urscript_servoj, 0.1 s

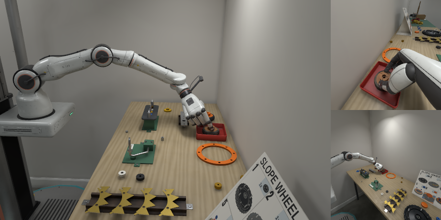R joints -15 67 50 -75 63 128, 937 62 873, 58 3 -82, 6 -100 0, 20, tips 23 39 176, 21 96 177, 9 64 89, -14 61 79, -31 59 72. Torso joints 528. Base. Camera 744 -1102 1403, -3 93 -36, 100 4 1
servoj([-0.2577, 1.1624, 0.8681, -1.3022, 1.1028, 2.2406])
rq_move(217)
set_thumb([0.023, 0.039, 0.176])
set_index([0.021, 0.096, 0.177])
set_middle([0.009, 0.064, 0.089])
set_ring([-0.014, 0.061, 0.079])
set_little([-0.031, 0.059, 0.072])
set_torso([0.528])
set_base([0.000, 0.000, 0.0000])

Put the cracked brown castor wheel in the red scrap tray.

servoj([-0.2594, 1.1277, 0.8798, -1.2936, 1.1197, 2.2123])
rq_move(209)
set_thumb([0.022, 0.035, 0.176])
set_index([0.021, 0.097, 0.177])
set_ring([-0.014, 0.062, 0.079])
set_little([-0.030, 0.059, 0.073])
set_base([0.000, 0.000, 0.0001])
